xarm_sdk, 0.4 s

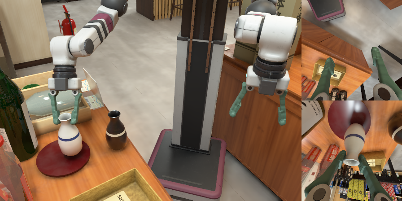R 520 -310 808, 48 14 -86, -27 96 0, 32. L 467 212 896, 0 0 -100, 0 100 0, 100. Camera 1074 118 1307, -80 -24 -55, -29 96 0
right.set_servo_cartesian([520.2, -310.2, 808.0, 179.9, 30.3, -164.2])
right.set_gripper_position(271)
left.set_servo_cartesian([467.1, 211.8, 896.4, 179.9, 0.0, -180.0])
left.set_gripper_position(850)

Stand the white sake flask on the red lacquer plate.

right.set_servo_cartesian([564.2, -311.0, 808.9, 179.8, 30.1, -165.1])
right.set_gripper_position(0)
left.set_servo_cartesian([467.0, 212.0, 896.3, 180.0, 0.0, -180.0])
